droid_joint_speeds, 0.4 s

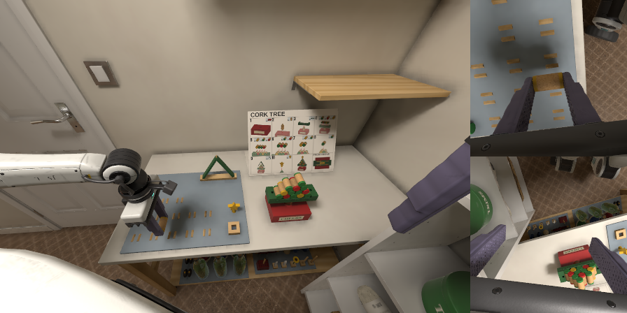R joints 136 51 -95 118 -50 102 -109, 310 -200 384, 0 0 -100, 0 100 0, 128. L joints 95 85 -114 135 -104 76 -13, 290 334 78, 0 0 -100, -91 -42 0, 43. Torso joints 372. Base. Head 20 41. Camera 149 29 569, 71 26 -65, 35 -94 0

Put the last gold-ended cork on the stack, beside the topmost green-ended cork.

[0.00, 0.00, 0.00, 0.01, 0.00, 0.00, 0.00, 0.00, 0.27, -0.90, 0.06, -0.26, 0.40, 0.03, 0.56, 0.76, 0.002, 0.000, 0.000, 0.000, 0.00, 0.00]
